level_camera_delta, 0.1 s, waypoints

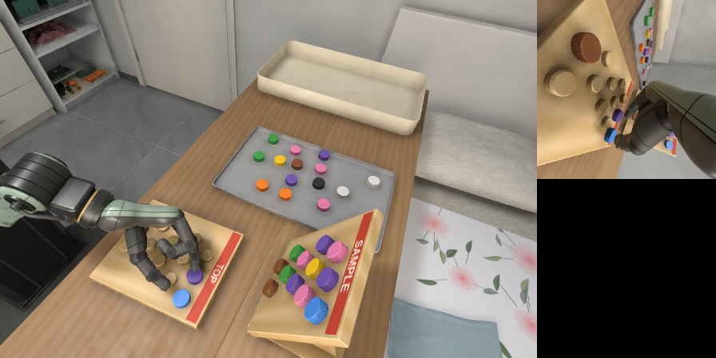R -137 515 210, 46 60 -65, 76 12 64, 23, tips 20 27 148, 20 86 150, 8 52 89, -13 48 80. Base. Camera 574, 4 76 65, 100 -5 0

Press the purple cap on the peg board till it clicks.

R524486535500500500500t500500500i500500500m500500499 B500500500
